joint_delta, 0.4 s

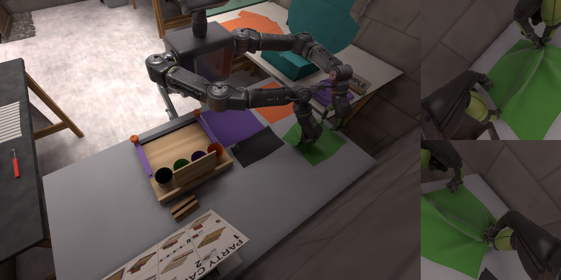R joints 93 -18 -88 44 62 -69 52, 591 189 50, 1 -1 -100, 97 25 0, 0, tips 14 41 125, 24 49 125, 6 52 126, -10 41 57, -22 41 52. L joints 85 62 -79 84 82 -60 9, 583 367 41, -1 -1 -100, -97 23 1, 55, tips 15 -12 125, 24 -82 125, 6 -82 125, -10 -40 66, -21 -39 59. Torso joints 239. Base. Camera 758 -413 725, -47 31 -83, 53 85 1

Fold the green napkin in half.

Rt502519493i497493497m499491495r499501499l500501499 L496514496537481495541499t500500500i500500500m500500500r500500500l500500500 B500500500
